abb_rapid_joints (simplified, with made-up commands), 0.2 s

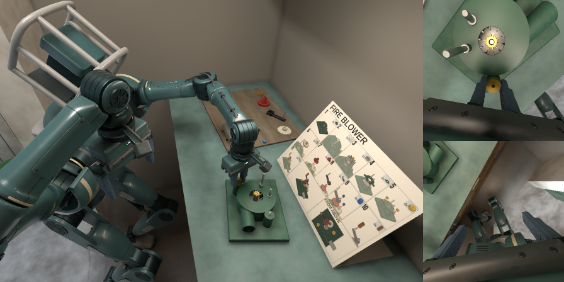R joints 151 52 -100 111 -40 112 -94, 278 -221 303, -1 0 -100, -35 -94 0, 110. L joints 102 6 -92 68 102 -93 -164, 509 -15 84, -1 0 -100, -72 -69 0, 25. Torso joints 253. Base. Camera 517 -554 733, -13 73 -67, 98 18 1
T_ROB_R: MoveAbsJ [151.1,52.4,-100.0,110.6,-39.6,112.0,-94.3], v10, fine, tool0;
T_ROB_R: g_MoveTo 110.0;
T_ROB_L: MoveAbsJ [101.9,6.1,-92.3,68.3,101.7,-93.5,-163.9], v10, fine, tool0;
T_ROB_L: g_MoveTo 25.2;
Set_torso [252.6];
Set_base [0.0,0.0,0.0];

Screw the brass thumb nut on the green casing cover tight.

T_ROB_R: MoveAbsJ [151.1,52.3,-99.9,110.7,-39.5,112.0,-94.2], v10, fine, tool0;
T_ROB_L: MoveAbsJ [102.1,6.5,-92.4,68.7,101.9,-93.6,-157.7], v20, fine, tool0;
T_ROB_L: g_MoveTo 0.4;
Set_base [0.1,0.0,0.0];
